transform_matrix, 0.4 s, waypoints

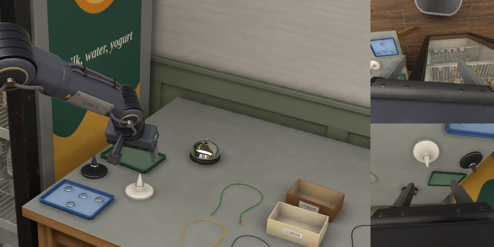R 586 -401 112, 51 26 -82, -40 92 4, 75. L 375 -38 314, 0 0 -100, 0 100 0, 110. Camera -394 -1238 846, 73 52 -45, 60 -80 5
right matrix: -0.762 -0.400 0.509 0.586 -0.307 0.915 0.260 -0.401 -0.570 0.042 -0.821 0.112; gripper: 0.075
left matrix: -1.000 0.000 -0.001 0.375 0.000 1.000 0.001 -0.038 0.001 0.001 -1.000 0.314; gripper: 0.110

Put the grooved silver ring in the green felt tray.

right matrix: -0.619 -0.499 0.606 0.617 -0.354 0.867 0.351 -0.389 -0.701 0.003 -0.713 0.078; gripper: 0.070
left matrix: -1.000 0.000 -0.002 0.375 0.000 1.000 0.001 -0.038 0.002 0.001 -1.000 0.315
